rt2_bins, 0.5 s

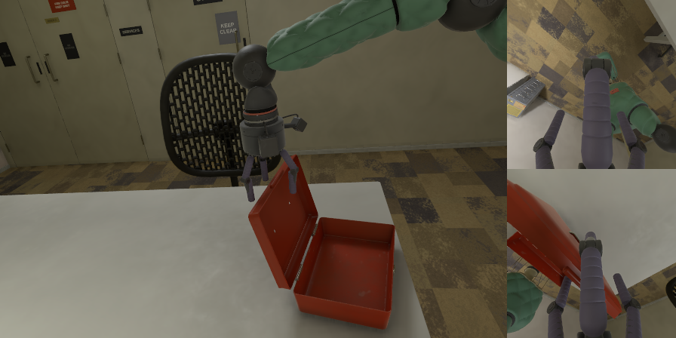R 252 -760 201, -1 0 -100, 17 -99 0, 84. L 495 -23 380, 0 0 -100, 0 -100 0, 102. Camera 780 -435 545, -75 -51 -43, -51 85 -12

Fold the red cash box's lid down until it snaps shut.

0 123 155 131 128 128 128 45 128 128 128 128 128 128 0
